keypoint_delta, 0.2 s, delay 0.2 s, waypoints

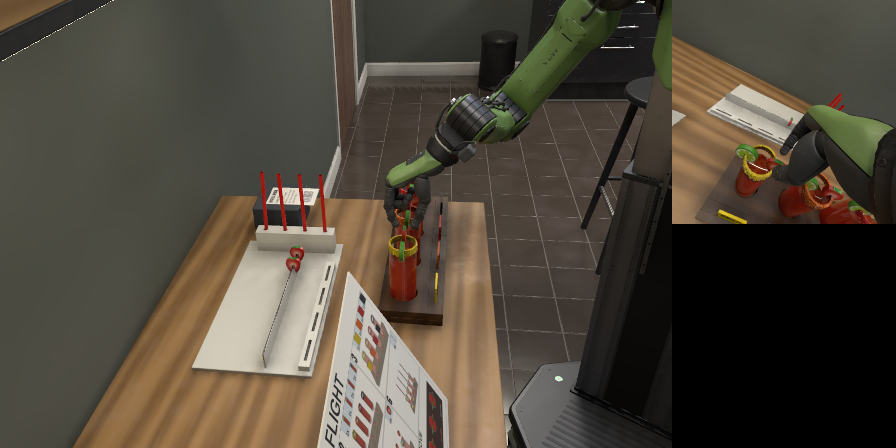R 92 624 955, -6 99 -16, -98 -2 21, 9, tips 15 29 125, 15 64 126, 7 43 74, -10 40 66. Base. Camera 1644, -3 55 84, 100 6 0

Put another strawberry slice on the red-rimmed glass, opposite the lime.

R474460552463498489464493513t500499500i500500500m500500500r500500500 B500500501
